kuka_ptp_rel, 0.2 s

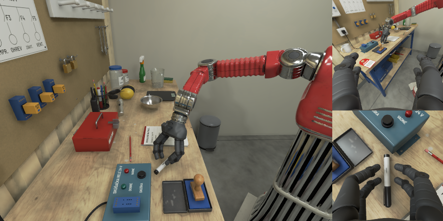R joints 49 74 -56 98 -112 55 -70, 567 -477 35, 51 4 -86, 8 -100 0, 30, tips 18 -23 147, 18 23 147, -18 23 147, -18 -23 147. L joints 52 32 -27 80 117 -85 16, 557 117 225, -10 -96 -26, -97 15 -18, 126, tips 18 74 147, 18 -74 147, -18 -74 147, -18 74 147. Torso joints 464. Camera 934 -161 498, -67 -58 -47, -67 75 3

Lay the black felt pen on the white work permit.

R: PTP_REL {A1 -0.50, A2 -0.66, A3 -0.29, A4 -1.06, A5 -0.02, A6 -0.86, A7 -0.89}
R: GRIP(26.1)
R: SET_thumb({thumb_x 0.0, thumb_y -0.7, thumb_z 0.0})
R: SET_index({index_x 0.0, index_y -0.2, index_z 0.0})
R: SET_middle({middle_x 0.0, middle_y -0.2, middle_z 0.0})
R: SET_ring({ring_x 0.0, ring_y 0.3, ring_z 0.0})
L: PTP_REL {A1 0.02, A2 -0.02, A3 -0.02, A4 -0.05, A5 -0.01, A6 -0.01, A7 -0.02}
